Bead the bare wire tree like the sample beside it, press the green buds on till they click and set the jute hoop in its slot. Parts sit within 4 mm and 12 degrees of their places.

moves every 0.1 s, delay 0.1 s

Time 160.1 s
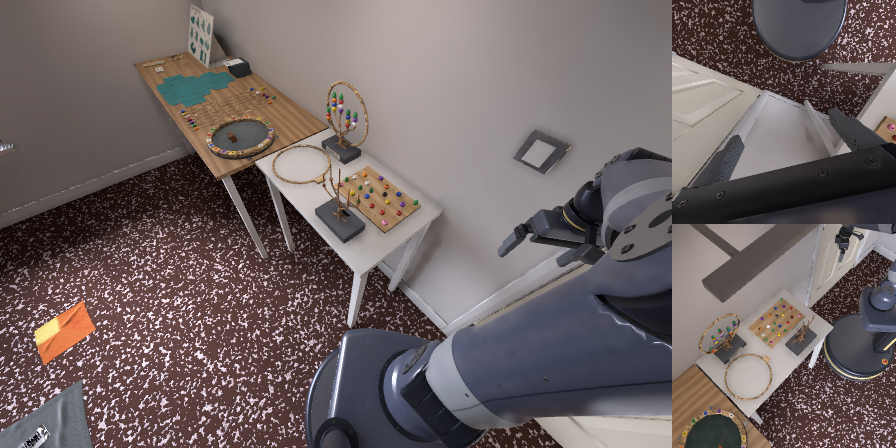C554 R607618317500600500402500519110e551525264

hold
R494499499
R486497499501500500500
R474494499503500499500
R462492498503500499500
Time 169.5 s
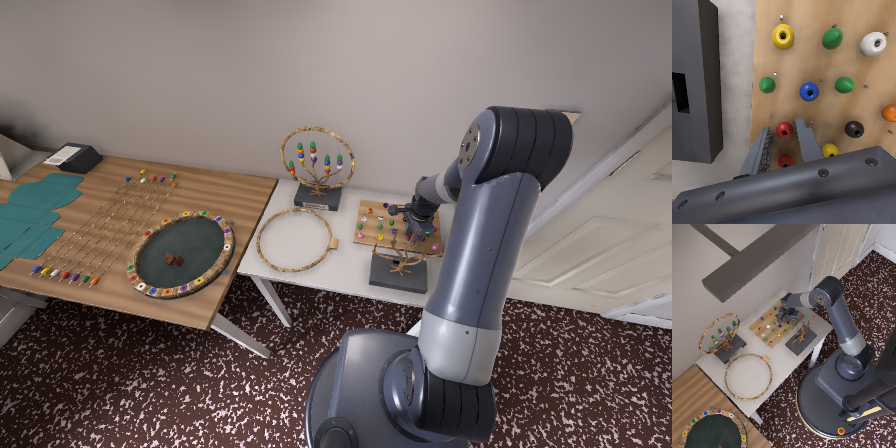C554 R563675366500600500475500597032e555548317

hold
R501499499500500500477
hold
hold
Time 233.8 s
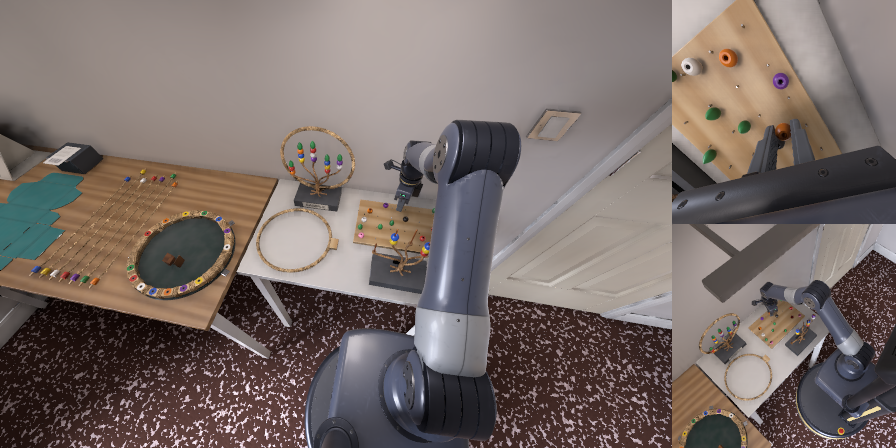C554 R558664393500600500544500590019e551558327

R489460465
R488460464
R488460464
R487460463
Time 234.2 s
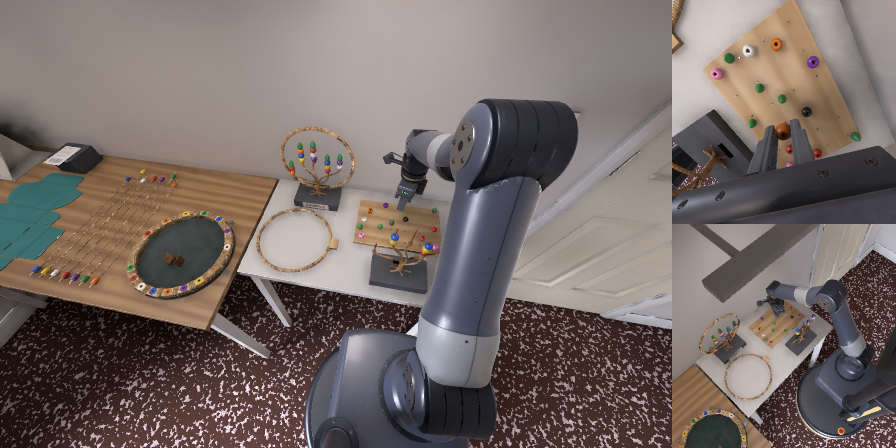C554 R553646379500600500544500590019e548543312

R487461463
R488462463
R487463462
R486465460
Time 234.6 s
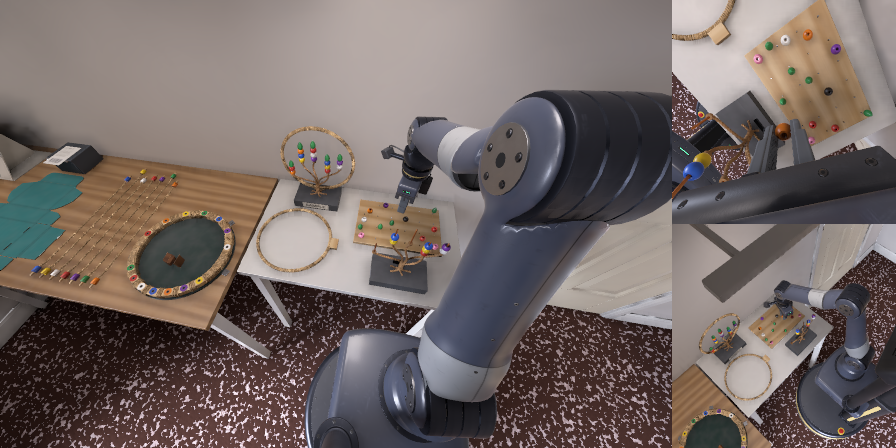C554 R547630362500600500544500590019e545532292

R486467458
R485471458
R486476459
R489483468
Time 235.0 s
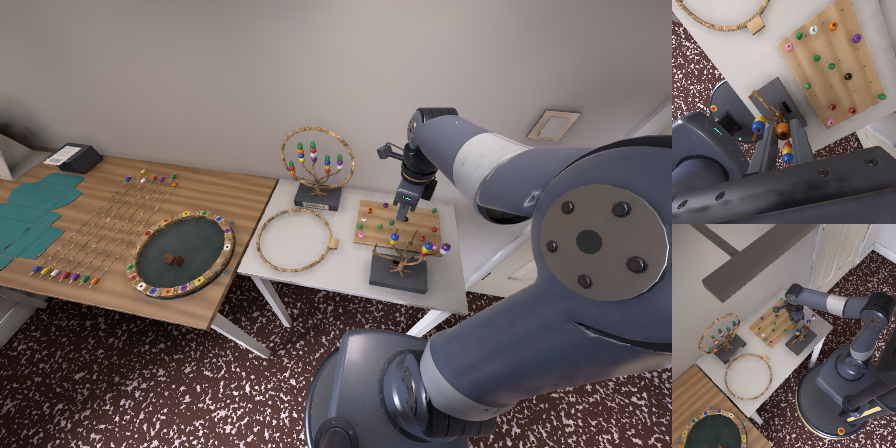C554 R541616344500600501544500590019e544526270

R493489478
R496495489
hold
hold
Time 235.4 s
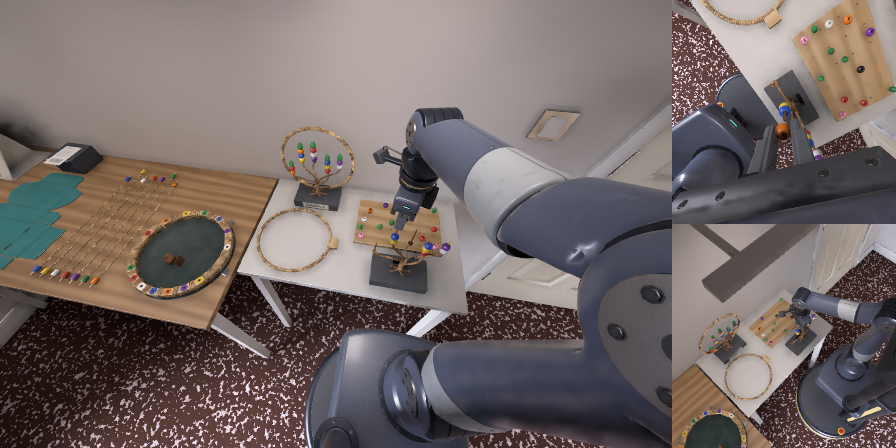C554 R538612336500600500544500590019e544525258

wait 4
R501500500
hold
hold
R501506500
R501512500
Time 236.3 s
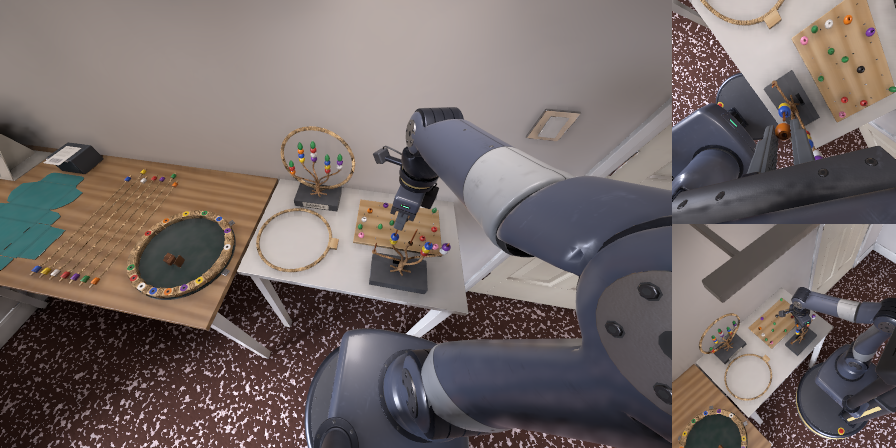C554 R538613336500600500544500590019e544525259

R500514500
R500513500
R501512500
R501511499
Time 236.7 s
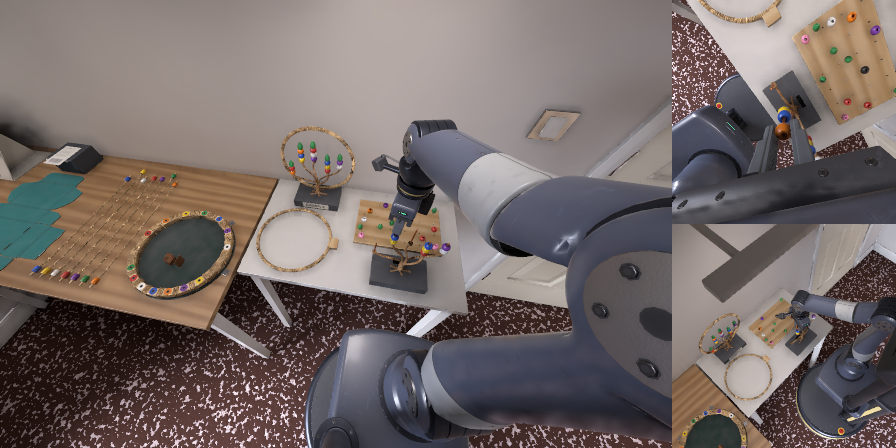C554 R538618337500600500544500590019e544525261

R501513499
R500514500
R500509500
hold
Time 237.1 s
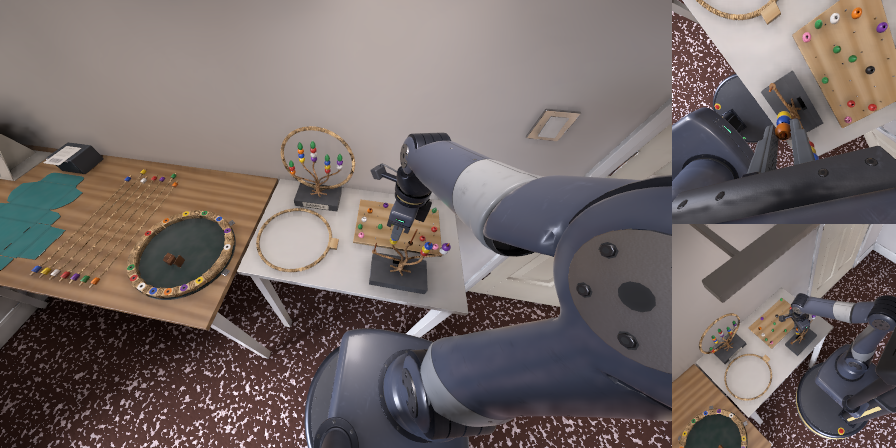C554 R538624337500600500544500590019e544525264

R501501500
hold
R501501500500500500513
hold
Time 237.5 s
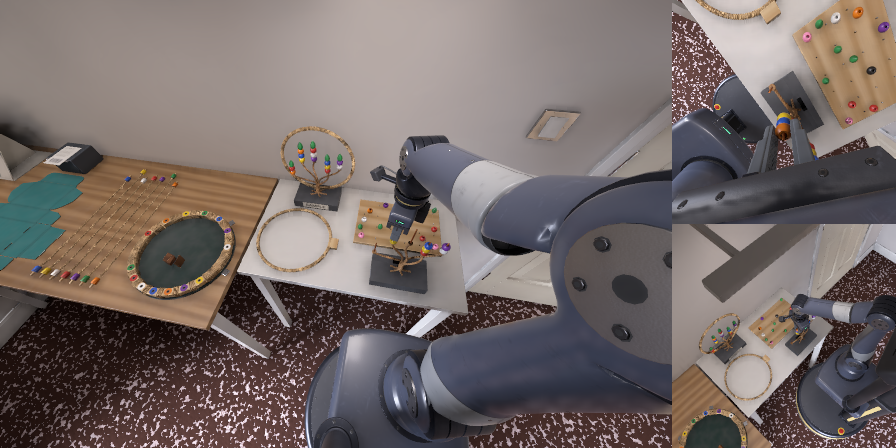C554 R538624337499600500544500590019e544525264

hold
hold
R500497499
R500488499
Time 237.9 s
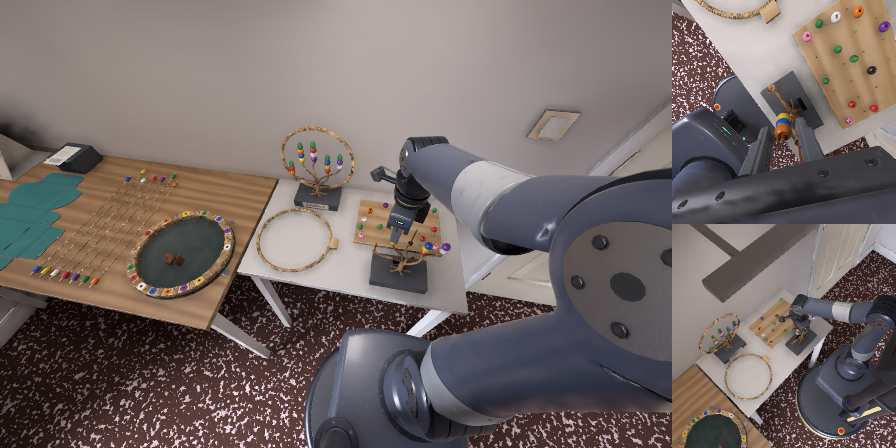C554 R538625337500600500544500590032e544525264

R501479503
R504478518
R506484534
R508495546
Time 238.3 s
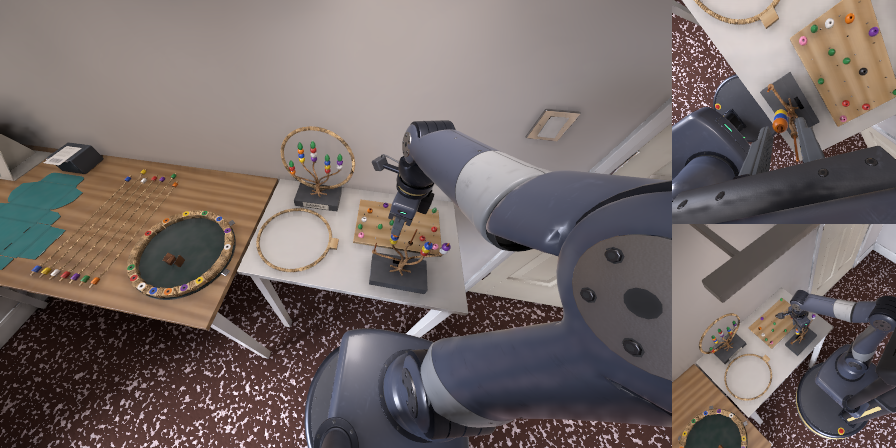C554 R539617340500600500544500590032e544525264

R509505552
R510515553
R509522550
R508530546
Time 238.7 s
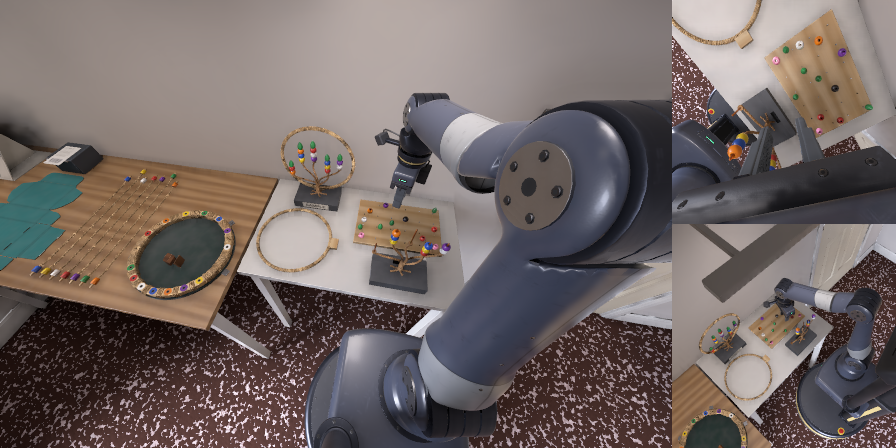C554 R542619361500600499544501590032e544529284

R507536542
R506541538
R505544535
R505544532
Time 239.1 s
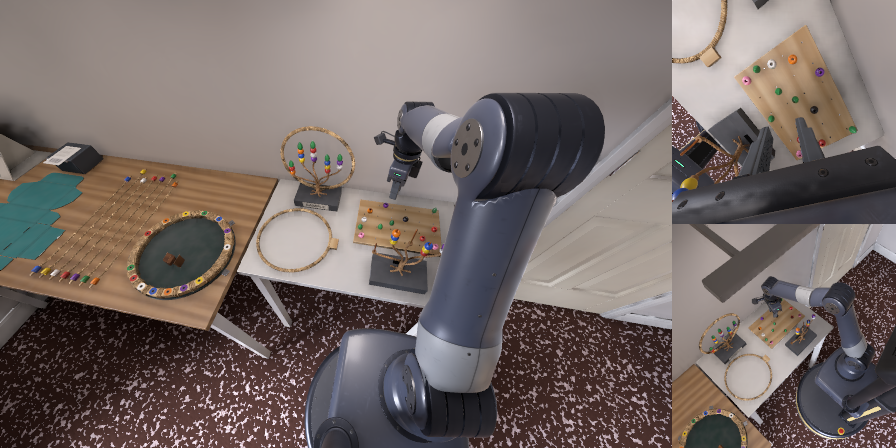C554 R545634381500600499544501590032e544539306

R505545532
R505544532
R505541530
R504532523
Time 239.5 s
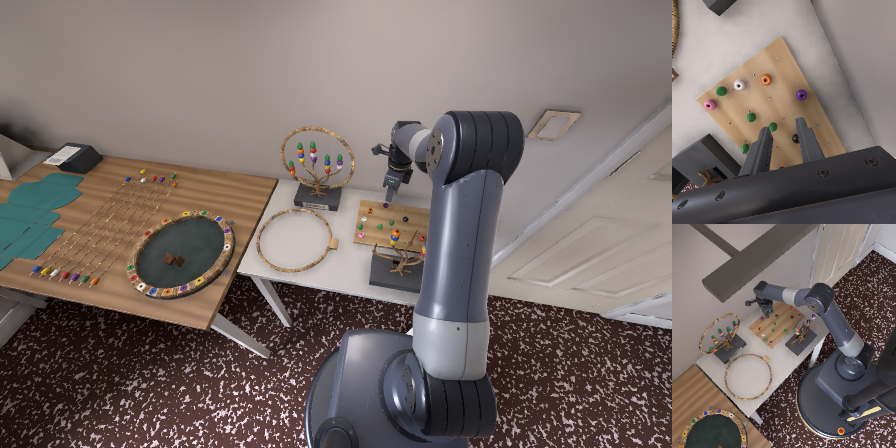C554 R547653395500600499544501590032e545553323

R503522515
R502509507
R501502502
hold
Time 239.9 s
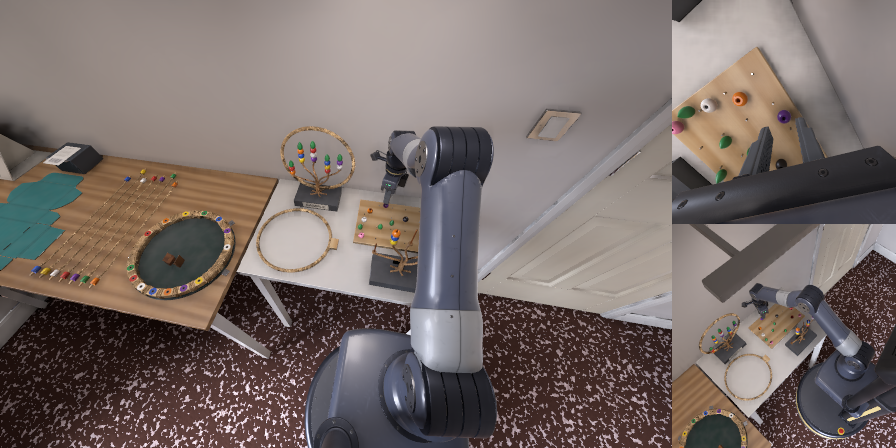C554 R548664403500600499544501590032e546563331

hold
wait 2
R500498498
hold
hold
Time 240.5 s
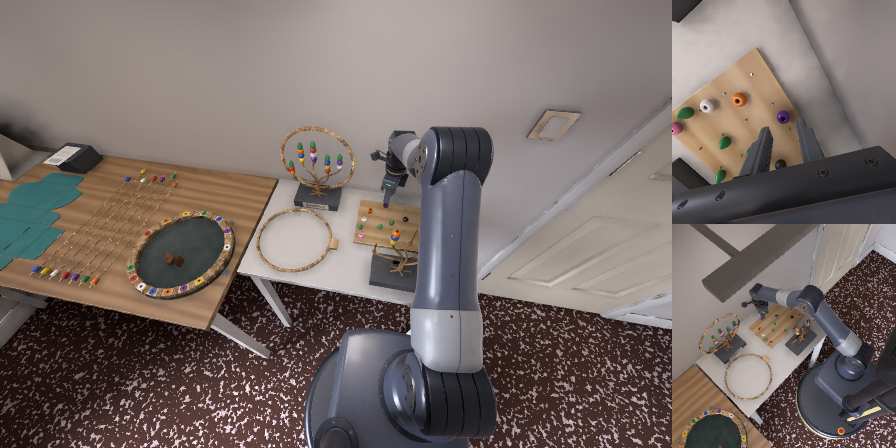C554 R548663403500600500544500590032e546563331

hold
R500506498
R500513498
R500518499
R501518499
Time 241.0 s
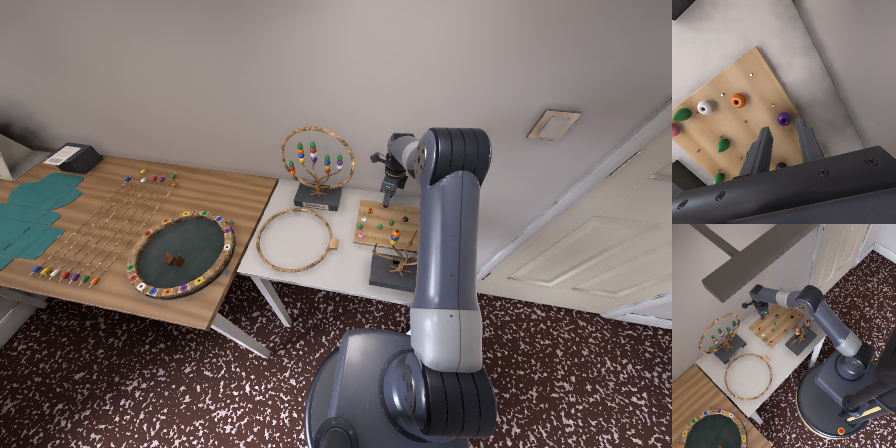C554 R548666403500600500544501590032e546564332

R501516499
R501512499
R500507499
hold
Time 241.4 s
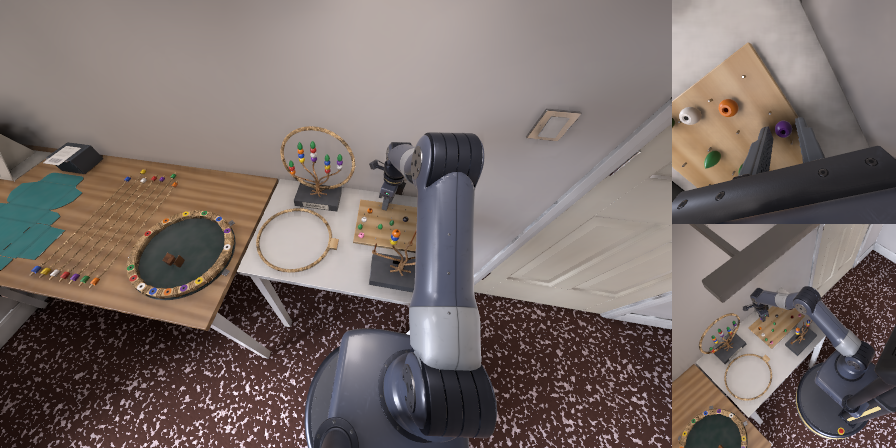C554 R548674403500600500544500590032e546568334

hold
R501498499500500500477
hold
R500499499
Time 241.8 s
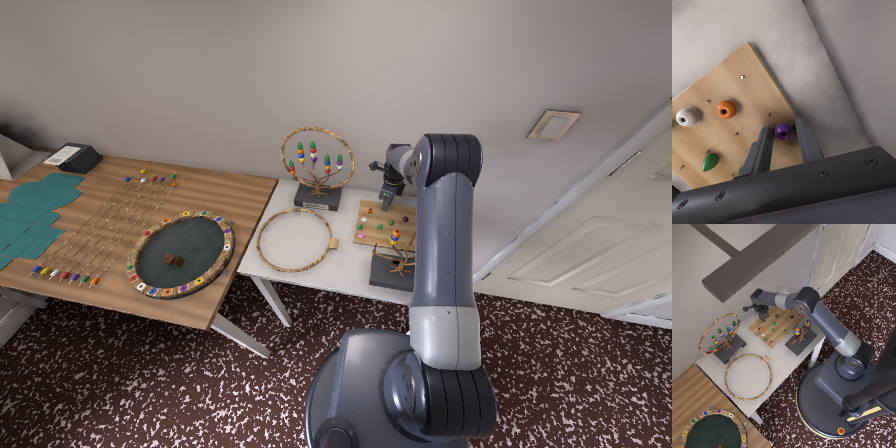C554 R548674403500600499544501590027e546568335

hold
hold
hold
R501488499
R501475496
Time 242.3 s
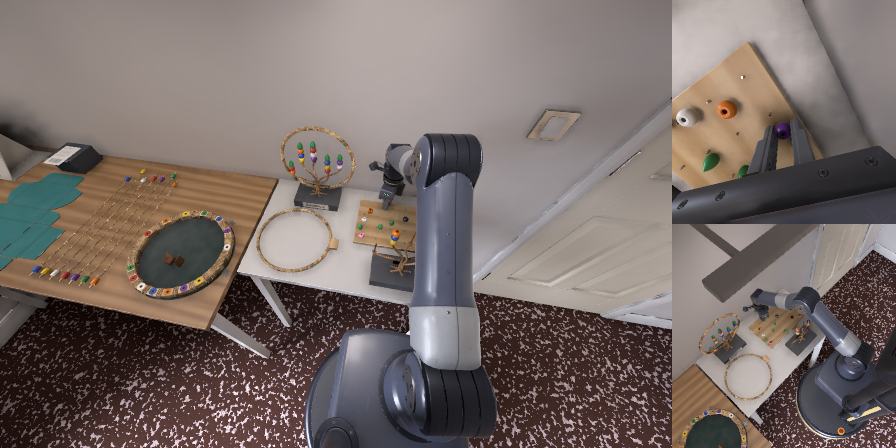C554 R548674403500600499544501590019e546568335

R501465485
R500460473
R500456465
R501457461
